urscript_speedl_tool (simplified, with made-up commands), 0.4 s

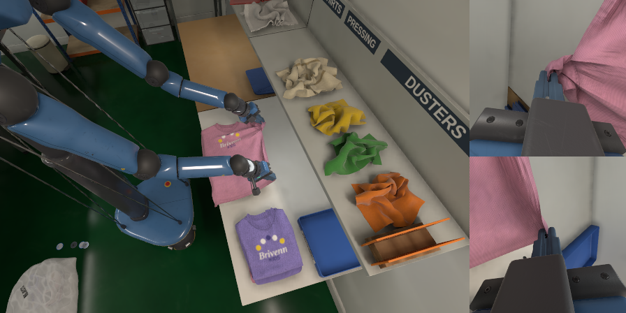R 136 894 429, 65 74 14, 73 -67 16, 3. L 106 889 741, 65 74 14, -71 67 -24, 4. Base. Camera 1002, -3 86 51, 100 3 0

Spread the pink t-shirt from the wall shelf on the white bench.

right: speedl(in_tool([0.000, 0.000, 0.000, 0.00, 0.00, 0.00]), a=5)
right: rq_move(255)
left: speedl(in_tool([0.000, 0.000, 0.000, 0.00, 0.00, 0.00]), a=5)
left: rq_move(255)
set_base([0.130, -0.037, -0.001])
